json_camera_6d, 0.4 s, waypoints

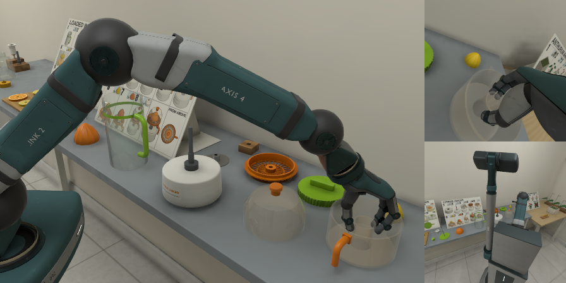R 292 161 783, 1 90 44, 100 -3 4, 36, tips 16 21 124, 24 72 125, 7 72 125. Base. Camera 1398, -1 -90 -44
{"arm": {"position": [0.292, 0.161, 0.783], "rotation": [-0.046, -0.438, 0.898, 0.999, -0.025, 0.038], "gripper": 0.036, "thumb": [0.016, 0.021, 0.124], "index": [0.024, 0.072, 0.125], "middle": [0.007, 0.072, 0.125]}, "base": [0.000, 0.000, 0.000]}

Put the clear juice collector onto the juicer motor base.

{"arm": {"position": [0.279, 0.100, 0.762], "rotation": [-0.059, -0.438, 0.897, 0.998, -0.032, 0.050], "gripper": 0.021, "thumb": [0.017, 0.039, 0.120], "index": [0.023, 0.063, 0.124], "middle": [0.006, 0.062, 0.122]}, "base": [0.000, 0.000, -0.001]}
